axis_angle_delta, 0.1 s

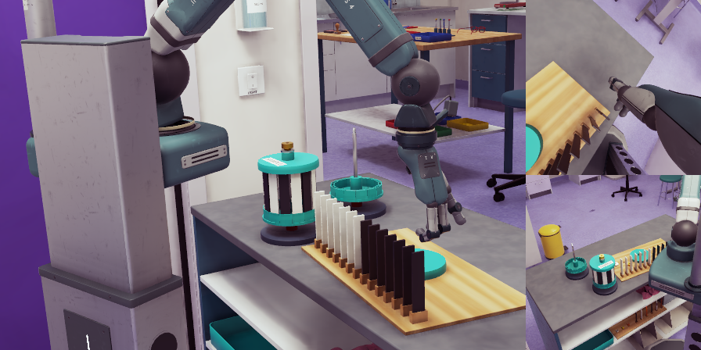R 228 -433 199, 29 52 -80, -39 -70 -60, 0, tips 64 96 80, 23 81 105, 4 84 111. Base. Camera -900 -1119 628, 71 65 -25, 66 -75 -6

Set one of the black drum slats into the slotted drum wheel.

position: 0.0 0.0 -0.5; thumb: 0.1 -0.1 0.0; index: -0.1 -1.3 -0.7; middle: 0.0 -1.4 -0.8
base: 0.0 0.0 0.0
